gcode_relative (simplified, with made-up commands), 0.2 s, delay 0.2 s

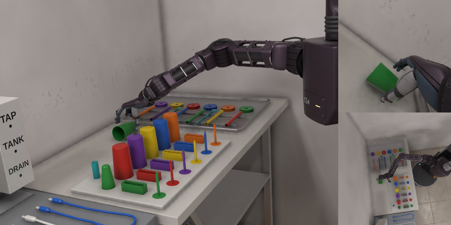R 616 -464 48, 27 -9 -96, 73 -63 27, 71, tips 13 -2 105, 20 81 105, 5 81 105, -8 33 56, -18 33 50. Base. Camera 734 1110 555, -17 -94 -29, -98 20 -9

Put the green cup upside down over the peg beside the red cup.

G91 G1 X-4.7 Y-4.4 Z0.8 A5.9 B-5.5 C2.1 S70.5
